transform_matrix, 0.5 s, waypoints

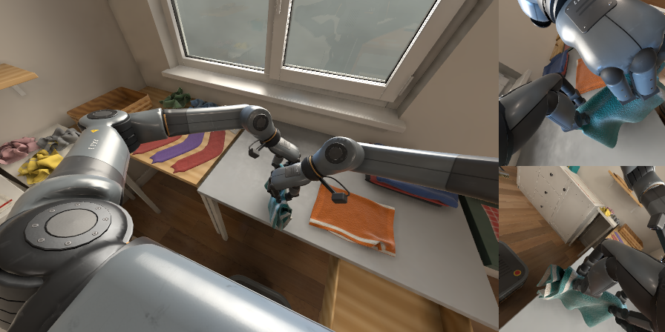R 390 39 917, -1 3 -100, -25 97 3, 5, tips 16 27 124, 23 47 124, 6 51 126, -13 48 121. L 501 49 912, 0 -2 -100, -26 97 -2, 5, tips 14 -29 124, 24 -49 124, 6 -50 126, -13 -48 122. Base. Head 22 50. Camera 122 29 1372, 60 24 -77, 37 -93 0
right matrix: -0.968 -0.251 -0.008 0.390 -0.251 0.967 0.032 0.039 0.000 0.033 -0.999 0.917; gripper: 0.005; thumb: 0.016 0.027 0.124; index: 0.023 0.047 0.124; middle: 0.006 0.051 0.126; ring: -0.013 0.048 0.121
left matrix: -0.967 -0.256 0.000 0.501 -0.255 0.967 -0.020 0.049 0.005 -0.020 -1.000 0.912; gripper: 0.005; thumb: 0.014 -0.029 0.124; index: 0.024 -0.049 0.124; middle: 0.006 -0.050 0.126; ring: -0.013 -0.048 0.122
base: 0.000 0.000 0.000
head: 0.383 0.873

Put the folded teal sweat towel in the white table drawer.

right matrix: -0.930 -0.366 -0.018 0.357 -0.367 0.930 0.032 -0.012 0.005 0.036 -0.999 0.916; gripper: 0.000; thumb: 0.020 0.058 0.113; index: 0.022 0.033 0.117; middle: 0.006 0.040 0.121
left matrix: -0.930 -0.369 0.009 0.466 -0.369 0.929 -0.023 0.012 0.000 -0.025 -1.000 0.910; gripper: 0.000; thumb: 0.020 -0.059 0.113; index: 0.023 -0.032 0.116; middle: 0.006 -0.040 0.120; ring: -0.013 -0.048 0.121
head: 0.381 0.872
